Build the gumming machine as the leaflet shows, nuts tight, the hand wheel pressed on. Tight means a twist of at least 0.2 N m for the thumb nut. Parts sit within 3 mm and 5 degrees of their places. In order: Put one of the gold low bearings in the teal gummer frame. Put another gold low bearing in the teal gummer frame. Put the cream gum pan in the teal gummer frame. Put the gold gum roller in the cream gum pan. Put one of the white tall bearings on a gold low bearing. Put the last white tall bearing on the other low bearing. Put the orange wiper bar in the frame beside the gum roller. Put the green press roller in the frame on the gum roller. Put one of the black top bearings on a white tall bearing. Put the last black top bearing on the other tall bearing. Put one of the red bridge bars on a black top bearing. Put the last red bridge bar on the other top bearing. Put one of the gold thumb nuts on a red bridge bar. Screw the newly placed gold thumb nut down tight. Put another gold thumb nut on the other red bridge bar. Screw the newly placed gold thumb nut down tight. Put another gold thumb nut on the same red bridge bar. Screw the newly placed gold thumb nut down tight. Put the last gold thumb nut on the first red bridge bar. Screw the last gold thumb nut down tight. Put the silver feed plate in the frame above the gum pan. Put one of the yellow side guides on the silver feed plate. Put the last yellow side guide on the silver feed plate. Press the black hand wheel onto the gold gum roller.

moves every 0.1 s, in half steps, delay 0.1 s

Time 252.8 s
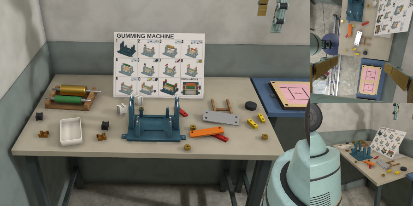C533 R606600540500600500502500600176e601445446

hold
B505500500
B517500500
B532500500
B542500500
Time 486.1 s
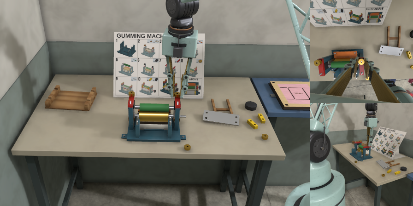C533 R524662522500600500598500481023e566490454

hold
hold
R500492498
R502482498
R506468499500496500500
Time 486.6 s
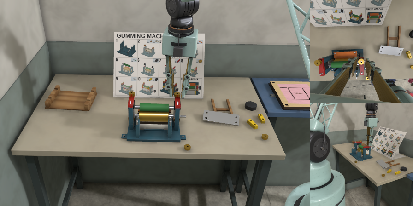C533 R524661522500600500598500481033e566490454

R516464495500490500500
R541474487500476500500
R566490481500460500500
R588498477500446500500
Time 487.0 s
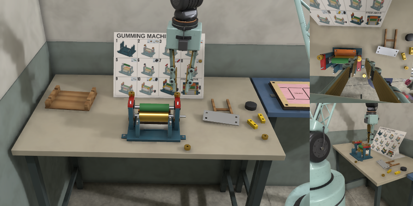C533 R529654520500600500600500491033e571485449

R603498471500438498503
R607498469500436498500
R605500469498436496500
R605500471498438496500
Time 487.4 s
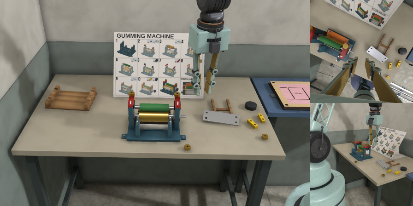C533 R550654514498600501593501536033e583480444

R601500470498440496500
R601500470500440496504
R597506472501440494500
R597512474499442494500
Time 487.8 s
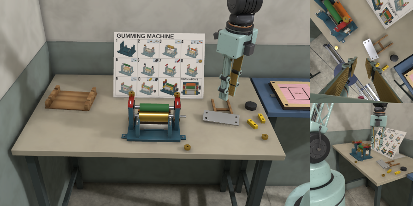C533 R573654508498600501566501575037e595476439

R597526472499442494500
R597544472498442496500
R593560474500444496500
R586580477501448494500
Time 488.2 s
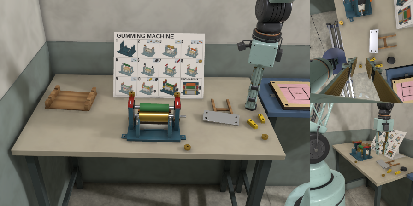C533 R594660502497600500527500596037e605475440

R572592478501456494500
R545588486499472494500
R523570492499488494500
R506542499500496496500
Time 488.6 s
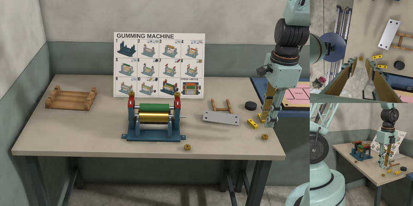C533 R609678497498600500494500600037e612483456

R502522500
R500506498
hold
hold
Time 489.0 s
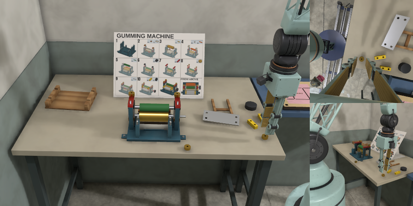C533 R610685497499600500492500600037e612487463

hold
hold
R500500500500494500500
R500500500500486500500
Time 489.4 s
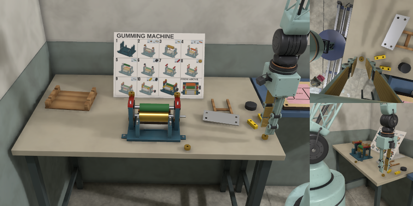C533 R610684497500600500493500600037e611487463

R500500500500476498500
R500502502500468498500
R498508502500472500500
R500516500500482500500
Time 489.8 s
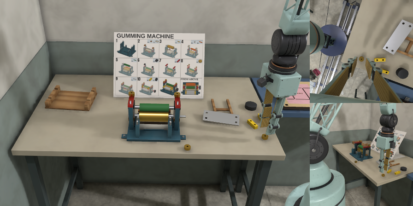C533 R610685497500600500475500597037e611487463

R500532500500492500500
R500546500
R500542500
R500524500502500500478
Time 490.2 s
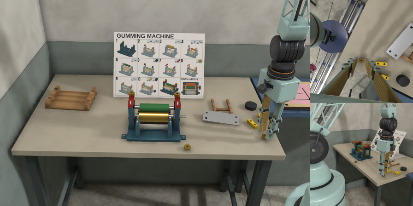C533 R610692497500600500467500594037e611492471

R500508500
hold
R500500500500500500500
hold
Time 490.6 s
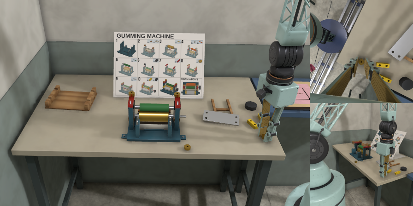C533 R610695497500600500467500594024e610494474

hold
R500498500
R498494500
R494486499500498500500
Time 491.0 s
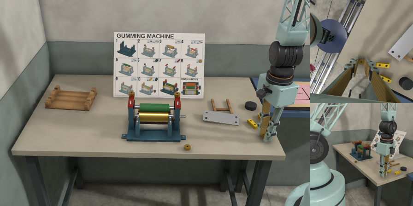C533 R610695497500600500467500594023e610494474

R480462504500488500500
R459438507500478500500
R425414508498462500500
R397402513498448500500
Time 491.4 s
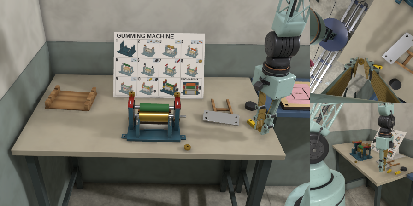C533 R603684498501600501456500590023e607488465

R378394516498438502500
R370398517500436504500
R368410515498434506500
R368426515498434506500
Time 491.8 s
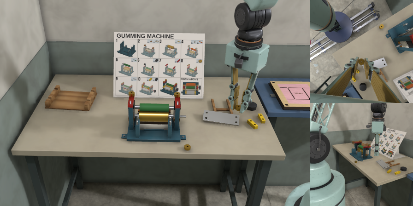C533 R577661502503600501420502560023e594478443

R368454517497432508500
R368476517497432508500
R368494519498434506500
R372500515498436506500
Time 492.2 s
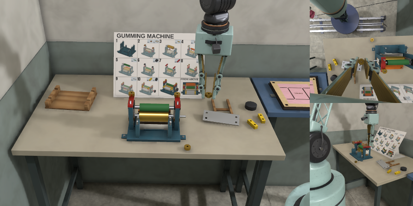C533 R548652506502600501401502512023e583477437

R391504513499444506500
R413504511499456506500
R443508507499472506500
R472514504499486506500
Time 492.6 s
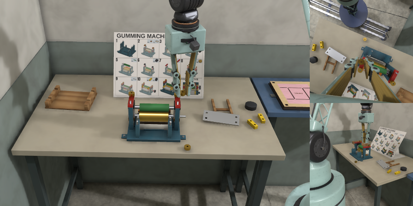C533 R526652508502600500403502474023e571481440

R492522501
R498526502
R500520502
R500510500
